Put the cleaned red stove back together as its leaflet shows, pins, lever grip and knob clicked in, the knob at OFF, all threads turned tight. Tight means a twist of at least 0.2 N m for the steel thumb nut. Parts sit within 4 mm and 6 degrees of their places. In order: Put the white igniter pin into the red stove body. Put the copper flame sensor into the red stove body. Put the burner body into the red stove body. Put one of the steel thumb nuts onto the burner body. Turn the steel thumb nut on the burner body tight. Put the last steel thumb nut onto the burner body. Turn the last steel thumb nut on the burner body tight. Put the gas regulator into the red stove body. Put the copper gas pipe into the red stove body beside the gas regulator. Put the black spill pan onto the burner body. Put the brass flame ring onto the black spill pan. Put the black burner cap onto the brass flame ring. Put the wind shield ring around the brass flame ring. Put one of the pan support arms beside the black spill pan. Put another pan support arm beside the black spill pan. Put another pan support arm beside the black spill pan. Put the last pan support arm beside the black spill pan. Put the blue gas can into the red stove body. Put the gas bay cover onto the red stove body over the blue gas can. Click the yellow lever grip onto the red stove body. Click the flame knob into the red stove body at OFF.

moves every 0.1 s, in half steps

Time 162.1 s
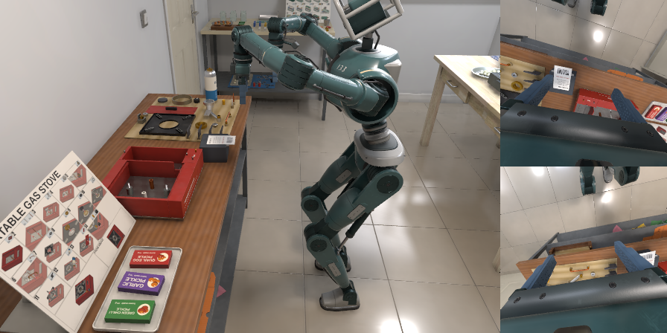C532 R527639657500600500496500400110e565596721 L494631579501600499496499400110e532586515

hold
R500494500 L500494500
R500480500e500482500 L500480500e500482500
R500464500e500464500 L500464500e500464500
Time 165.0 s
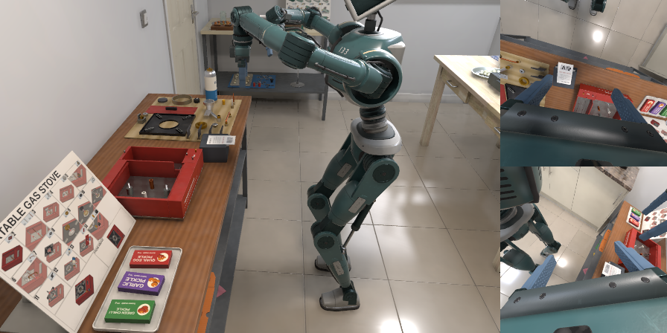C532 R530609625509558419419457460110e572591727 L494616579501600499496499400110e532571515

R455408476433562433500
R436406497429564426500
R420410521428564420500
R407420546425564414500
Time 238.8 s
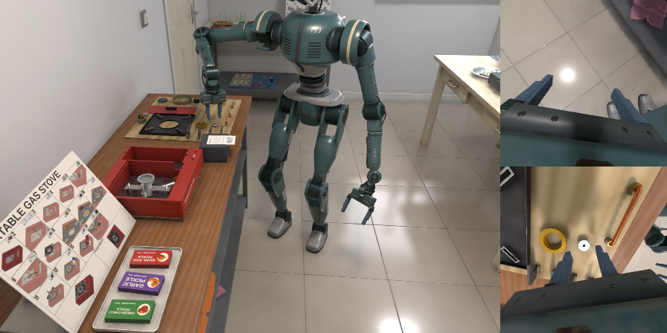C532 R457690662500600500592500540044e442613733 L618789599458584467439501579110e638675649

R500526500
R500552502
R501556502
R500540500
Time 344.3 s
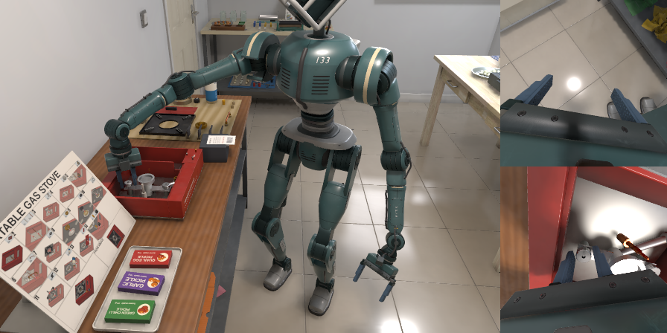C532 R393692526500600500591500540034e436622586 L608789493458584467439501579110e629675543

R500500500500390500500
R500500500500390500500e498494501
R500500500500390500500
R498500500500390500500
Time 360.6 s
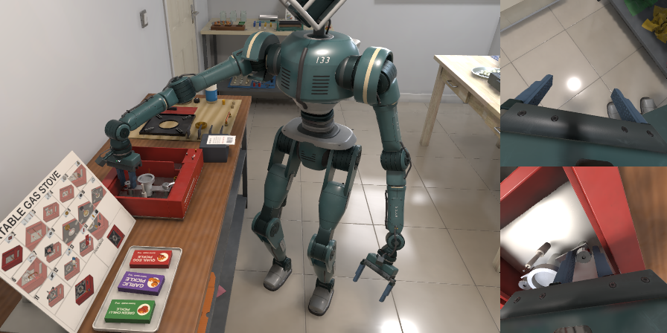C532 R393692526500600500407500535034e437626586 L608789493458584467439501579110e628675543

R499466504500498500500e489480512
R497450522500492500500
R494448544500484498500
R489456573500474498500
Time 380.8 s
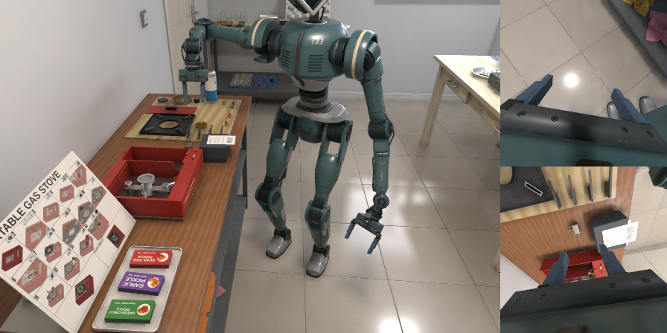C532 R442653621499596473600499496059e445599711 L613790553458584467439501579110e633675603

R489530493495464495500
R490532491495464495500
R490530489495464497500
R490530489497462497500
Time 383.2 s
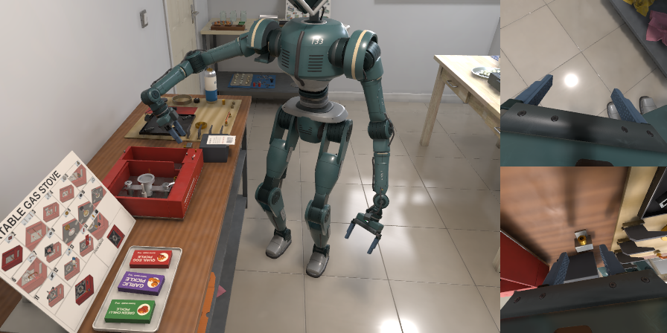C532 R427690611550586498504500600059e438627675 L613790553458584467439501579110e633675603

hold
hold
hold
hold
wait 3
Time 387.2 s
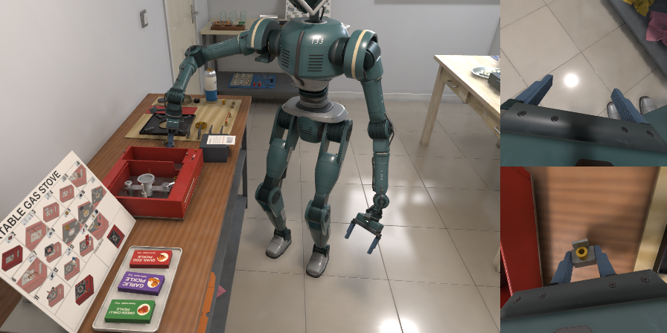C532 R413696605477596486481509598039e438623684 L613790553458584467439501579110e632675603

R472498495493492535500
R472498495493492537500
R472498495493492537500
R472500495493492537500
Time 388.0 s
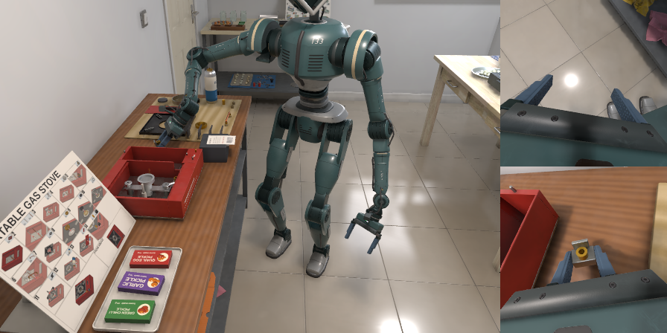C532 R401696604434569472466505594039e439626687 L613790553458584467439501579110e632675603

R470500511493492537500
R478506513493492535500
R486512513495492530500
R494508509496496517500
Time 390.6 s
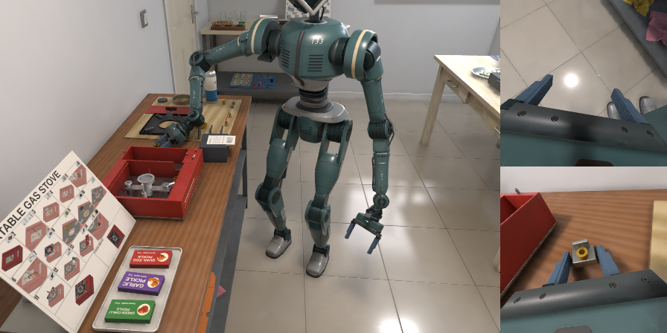C532 R399700608421551465459501591048e442630690 L613790553458584467439501579110e632675603

R535462517505500489500
R513464507510500478500
R498470500513500470500
R494478499514500468510
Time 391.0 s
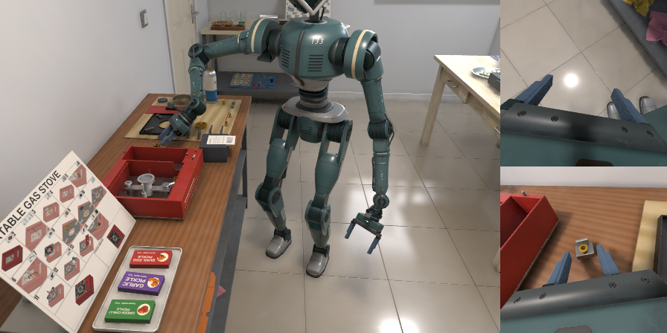C532 R403693610429563468459501591048e440622694 L613790553458584467439501579110e632675603

R494484499514500466500
R492490498514500466500
R493494496516500467500
R495496497516500467500
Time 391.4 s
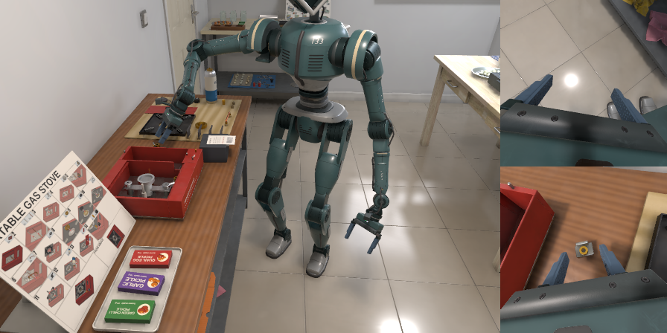C532 R402690609446581476459500591058e439618693 L613790553458584467439501579110e632675603

R495494497514500466500
R496494499514500466500
R496496499514500466500
R497496497514500466500e491500463
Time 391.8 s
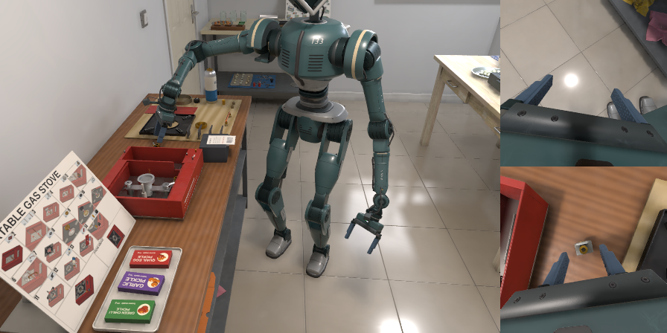C532 R401689609467593485459500591058e438618688 L613790553458584467439501579110e632675603

R497496497516500467500
R494494499516500467500
R496496499514500466500
R497494497513500470500
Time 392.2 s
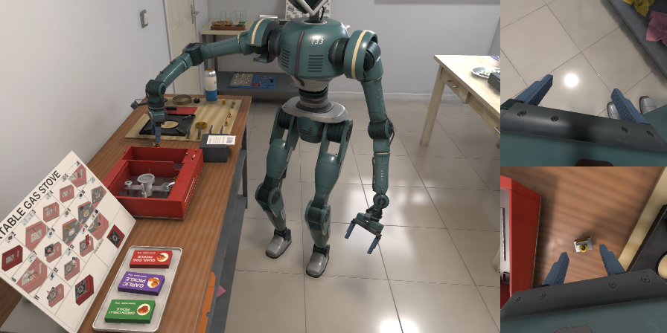C532 R400688608491600496459500591058e436620678 L613790553458584467439501579110e633675603

R499496498509500482500
hold
hold
R500500500500500500500
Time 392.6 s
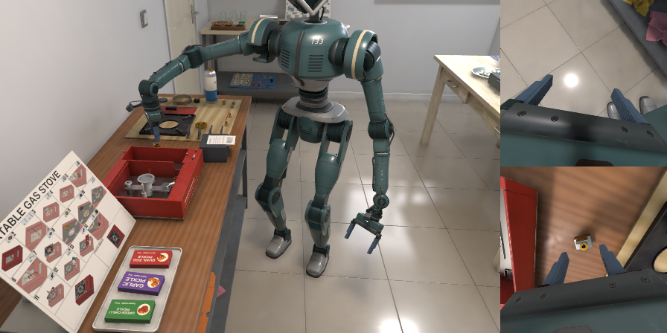C532 R400688608500600500459500591058e436620674 L613790553458584467439501579110e633675603

hold
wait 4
R498522500
R499544498
R499556498
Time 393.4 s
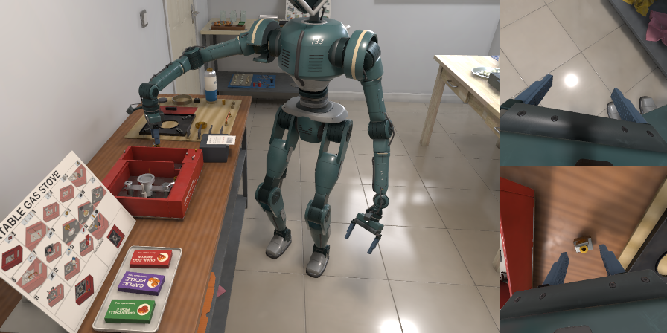C532 R400692608500600499459500591058e436622673 L613790553458584467439501579110e633675603

R498554500
R500544500
R500532500
R500516500500498500500
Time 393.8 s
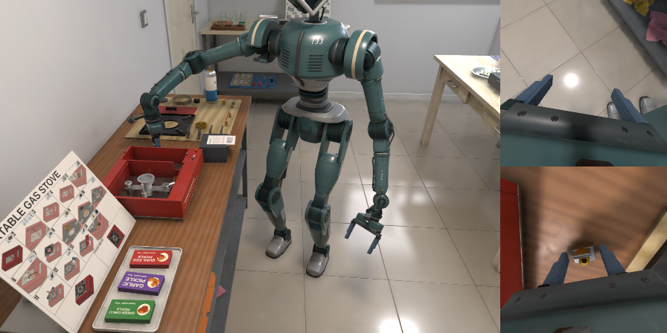C532 R399701608500600499459500591058e437626670 L613790553458584467439501579110e633675603

hold
hold
R500498500500502500460
R500500500500502500460
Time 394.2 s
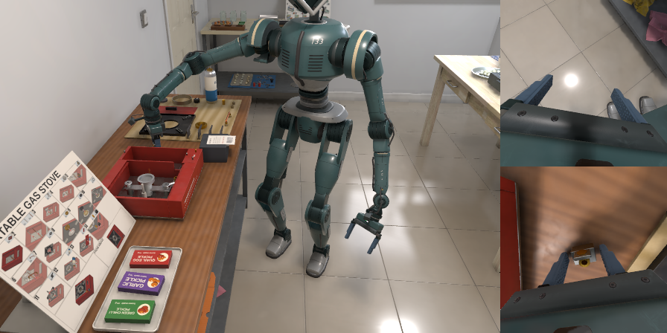C532 R399702608500600500458500591056e437626670 L613790553458584467439501579110e633675603

R500500500500500500460
R500500500500500500460
R500500500500500500460
hold
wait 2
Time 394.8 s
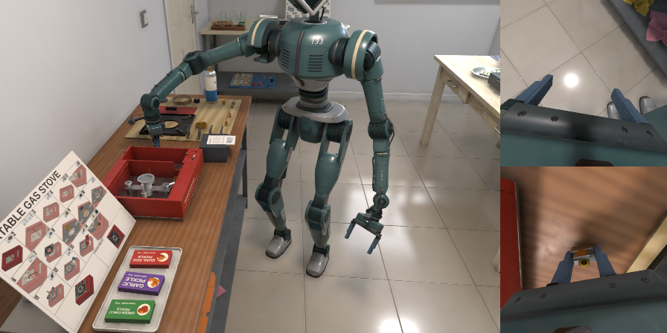C532 R399702608500600500458500591039e437626670 L613790553458584467439501579110e633675603

R507466489500504500500
R518432476500508500500
R532414454500514500500
R543420441500520500500
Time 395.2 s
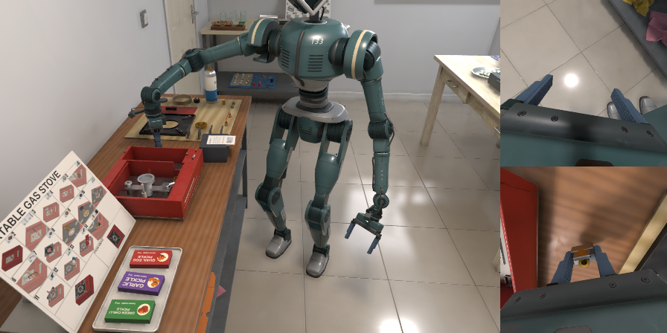C532 R403691603500600500464500593039e436623670 L613790553458584467439501579110e633675603

R550422430500524500500e495478462
R553430426500524500500
R559450420500526500500
R564476413500530500500
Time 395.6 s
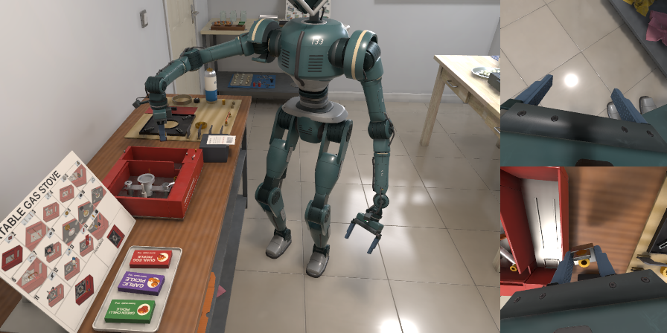C532 R414677588499600500481500598039e436620660 L613790553458584467439501579110e633675603

R566496407500532500500
R563512408498530500500
R556544423498526500500
R543572441500520500500
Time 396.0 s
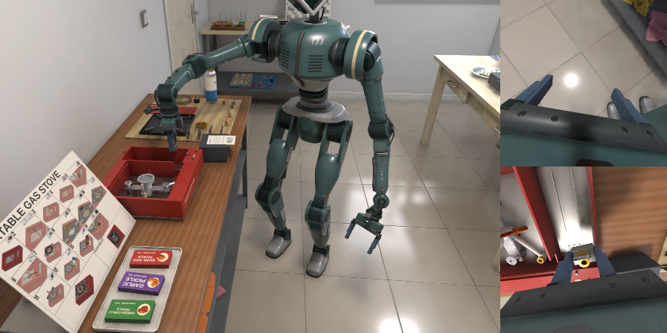C532 R428680569500600500502500600039e441623644 L613790553458584467439501579110e633675603

R528584462500512500500
R516574477498508501500
R506546491
hold
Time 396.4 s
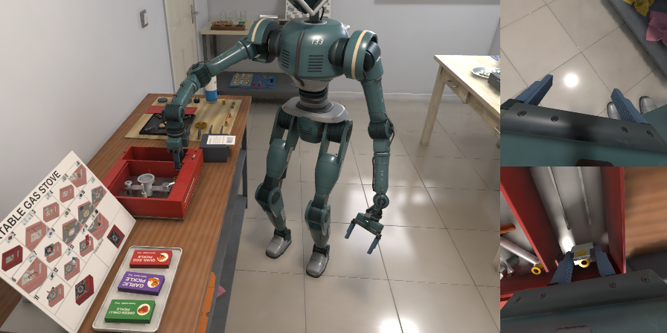C532 R432694563499600499509501600039e446630638 L613790553458584467439501579110e633675603

R500500500
hold
hold
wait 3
R510504502501500486500
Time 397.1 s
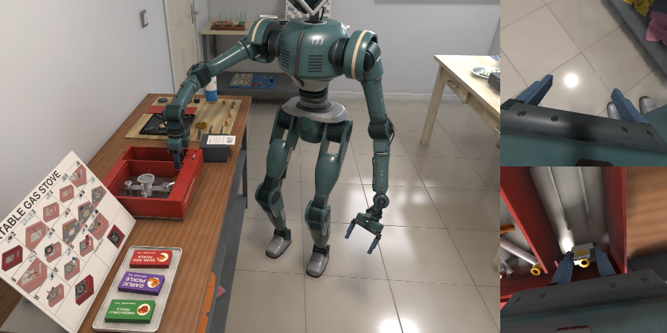C532 R432694564500600499509501600039e446630638 L613790553458584467439501579110e633675603

R519508505500498475500
R517510504500498482500
R506508501
hold
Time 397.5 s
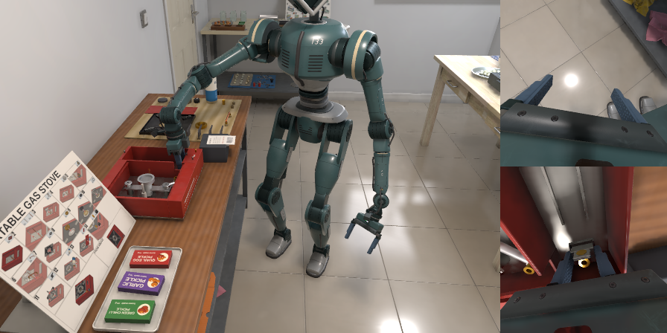C532 R435696564511599500508500600039e447631637 L613790553458584467439501579110e633675603

R498504500
R499504498
R497504497
R497500497500500502500
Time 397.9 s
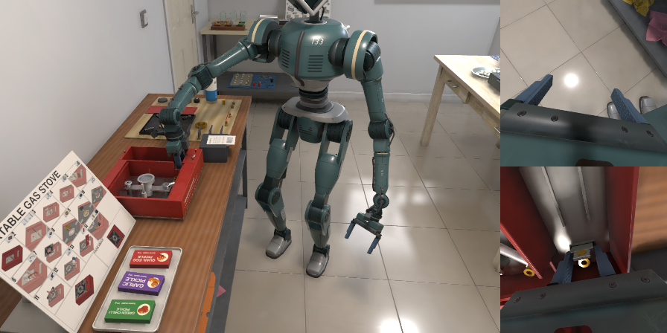C532 R434697564511599500508499600039e448631636 L613790553458584467439501579110e633675603

R498500500501500506500
R500502502501500513500e494494507
R502504500502500519500
R502506500501500515500
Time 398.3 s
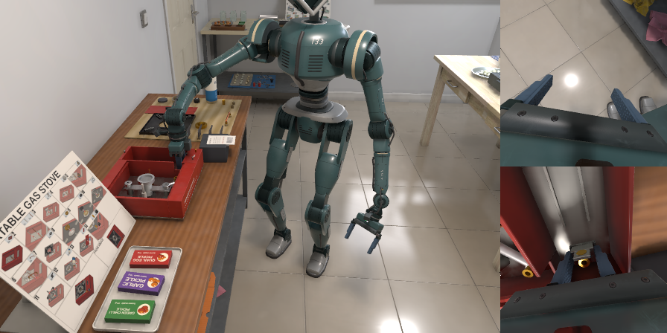C532 R434698564502600500508499600039e447631637 L613790553458584467439501579110e633675603

R502508500501500506500
hold
hold
R500504500500500500510
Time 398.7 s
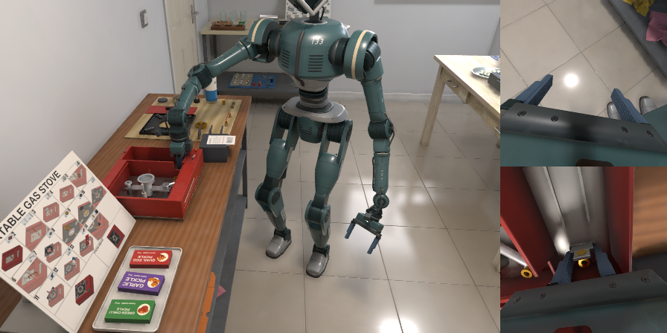C532 R434698564499600500509500600039e447631637 L613790553458584467439501579110e633675603

R500504500502500500509
hold
R502502500500500500500
hold
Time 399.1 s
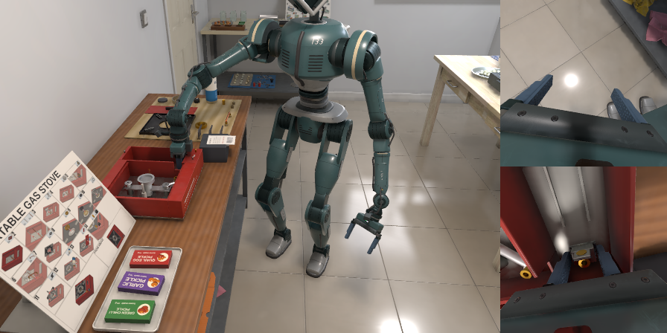C532 R434699564499600500509500600048e447631637 L613790553458584467439501579110e633675603

hold
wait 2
R500482500
R500464500
R498454500
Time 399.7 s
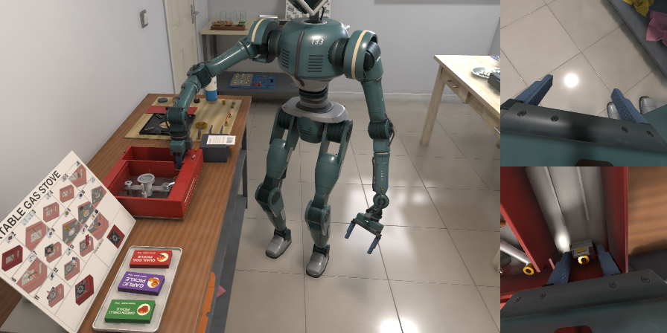C532 R434695564499600501508500600048e446630638 L613790553458584467439501579110e633675603

R501452502500502500500
R506442518502508499500
R513432538503516497500
R522440563503526495500
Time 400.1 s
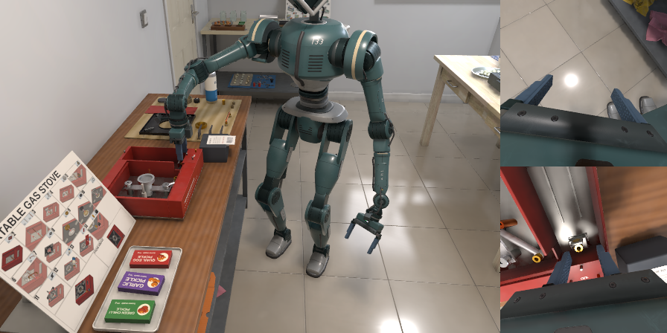C532 R436683568500600501514499599048e443626642 L613790553458584467439501579110e633675603

R529458583506534493477
R533478594506536491500e476492583
R535492595506538491500e481492586
R535500595507540489500
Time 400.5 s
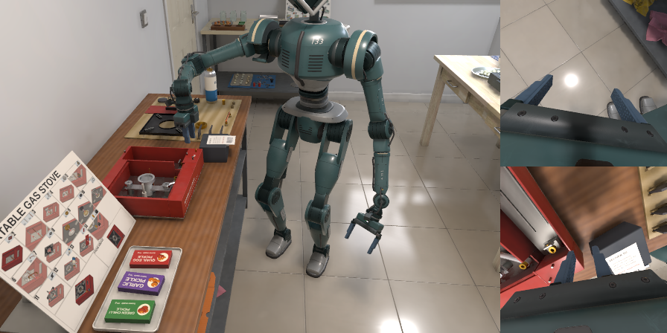C532 R441677584505600504535495594032e437624659 L613790553458584467439501579110e633675603

R535504595509540490500
R533506594509538490500
R533506592506538491500 L500500500
R535506593506538491500
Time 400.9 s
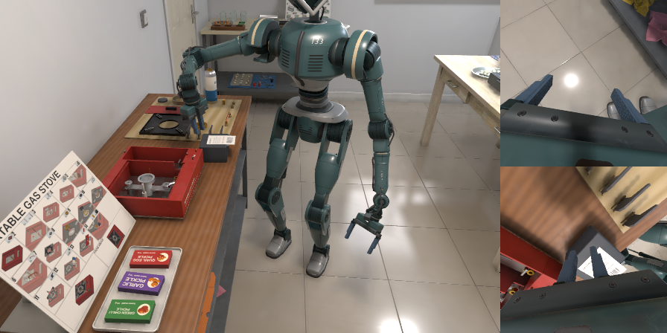C532 R449678606513599506562487577025e437622678 L613790553458584467439501579110e633675603

R535506593506538491500
R533506592507540489500
R533506592507538489500
R533508592506538491500
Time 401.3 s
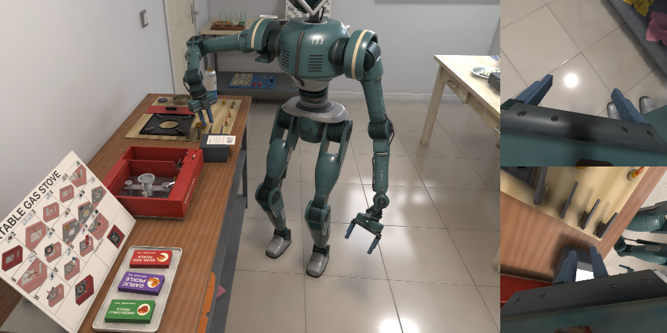C532 R456679625522597505580479556025e439613697 L613790553458584467439501579110e633675603

R533510592506538491500
R532512590506538491500
R532512590506538491500
R532512590506538491500
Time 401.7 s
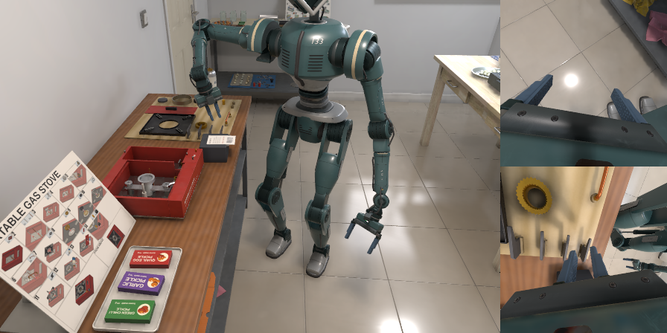C532 R462681644528596503591472531025e446597712 L613790553458584467439501579110e633675603

R532512590506538491500e546428548
R532512590506538491500
R532512588506536491500
R529510583506534491500
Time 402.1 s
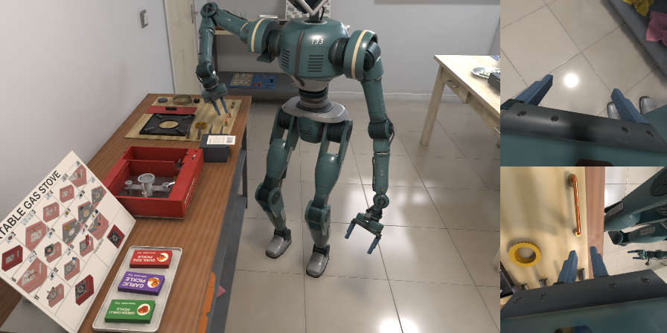C532 R469684663535594498594466504025e456582721 L613790553458584467439501579110e633675603

R524508570506528493500
R514504543503518497500
hold
hold
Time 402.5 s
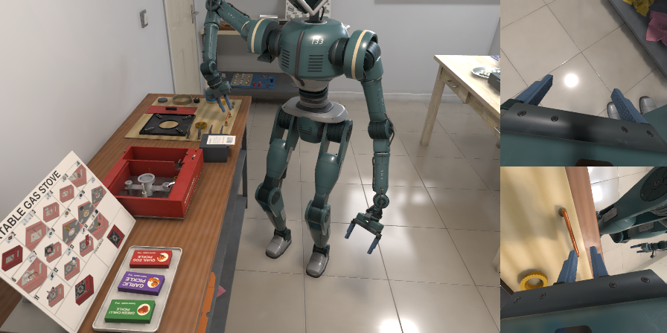C532 R472685673537593495592463489025e461575723 L613790553458584467439501579110e633675603

hold
hold
hold
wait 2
R498528501500500498500
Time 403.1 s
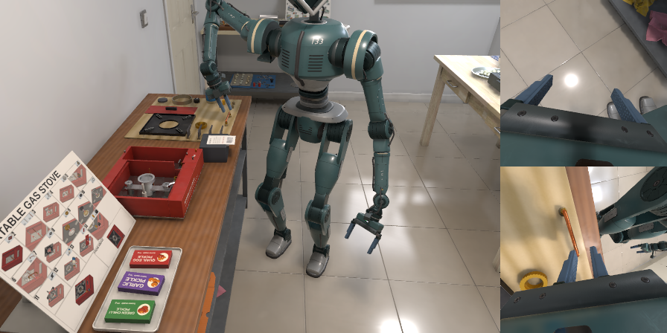C532 R472685673537593495592463490025e461576723 L613790553458584467439501579110e633675603

R495556503
R496560501500498498500
R498544501
R500522500
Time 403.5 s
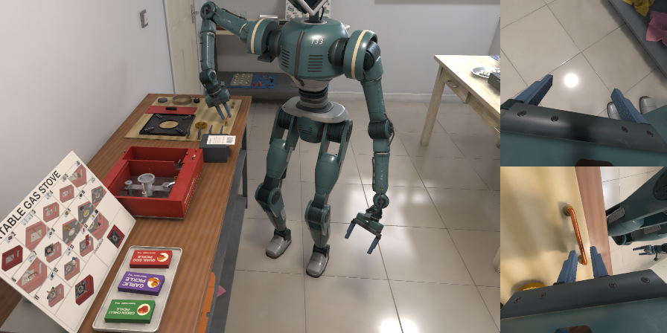C532 R472696673538592496592462490025e454583720 L613790553458584467439501579110e633675603

hold
hold
R500500500500500500475
hold
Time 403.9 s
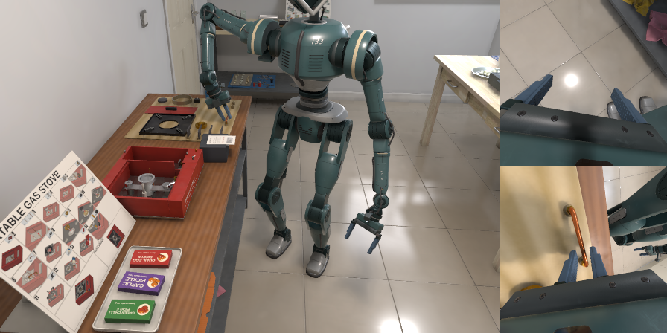C532 R472697673538592496592462490019e454584719 L613790553458584467439501579110e633675603

hold
hold
hold
hold
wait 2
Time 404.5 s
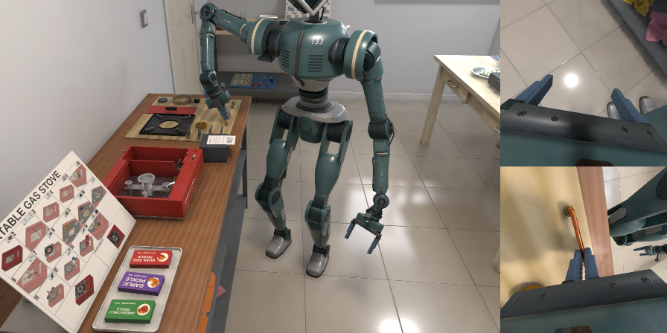C532 R472697673538592496592462490006e454584719 L613790553458584467439501579110e633675603

R500486500
R499470496
R492456475
R483450451
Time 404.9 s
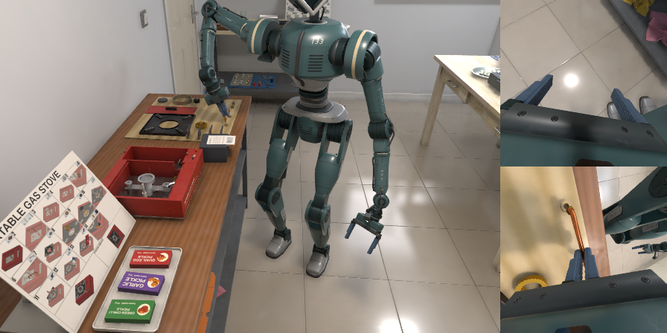C532 R471690670538592496592462490006e456581720 L613790553458584467439501579110e633675603

R472446427
R469448414
R465458405
R463470400
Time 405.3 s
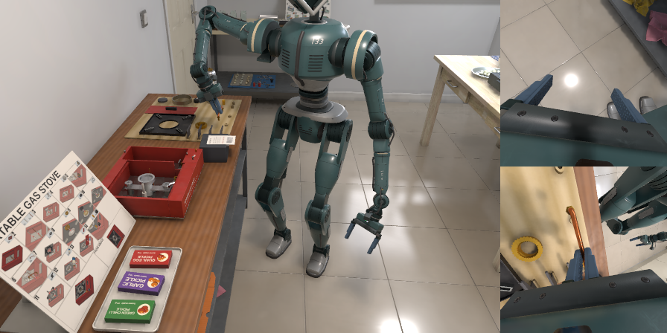C532 R464680652538592496592462491006e452587718 L613790553458584467439501579110e633675603

R463476398
R463480398500498502500
R462482396
R462482396
